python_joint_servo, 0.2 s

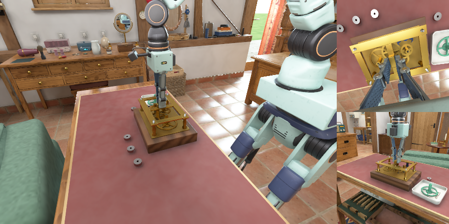R joints 14 31 -4 101 3 49 -19, 504 -147 132, -1 0 -100, 0 -100 0, 15. Torso joints 374. Base. Camera 673 398 428, -29 -81 -52, -94 35 -1
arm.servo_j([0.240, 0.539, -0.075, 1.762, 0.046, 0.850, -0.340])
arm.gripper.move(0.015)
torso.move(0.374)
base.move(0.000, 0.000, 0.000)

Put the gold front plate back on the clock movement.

arm.gripper.move(0.007)
